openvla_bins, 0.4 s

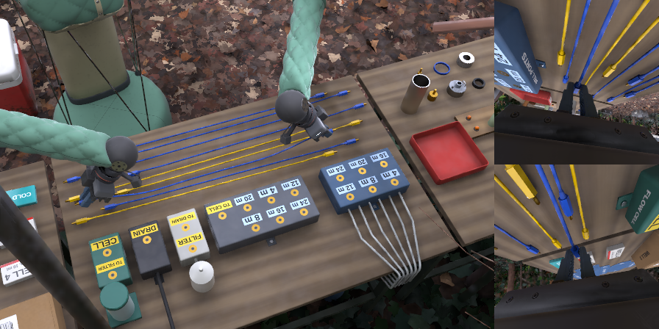R -435 95 1388, -59 58 56, 28 80 -53, 13. L 233 -100 1526, 56 25 79, -38 -77 52, 13. Camera 1305, 2 -53 -85

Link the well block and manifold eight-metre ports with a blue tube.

174 104 61 98 202 136 0 147 112 56 70 79 101 0
